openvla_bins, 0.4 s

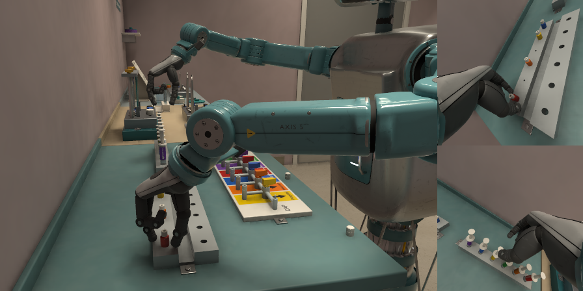R -162 -131 1018, 5 100 3, -98 5 -19, 21, tips 15 22 124, 15 72 125, 6 44 74. L -90 149 571, 0 96 26, 91 10 -39, 16, tips 15 -25 124, 15 -69 126, 6 -43 74. Base. Camera 335, 0 -96 -26

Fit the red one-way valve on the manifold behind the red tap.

128 128 128 128 128 128 57 128 128 128 128 128 128 128 128 128 128 128 128 128 128 128 23 128 125 129 128 132 128 128 128 128 128 128 128
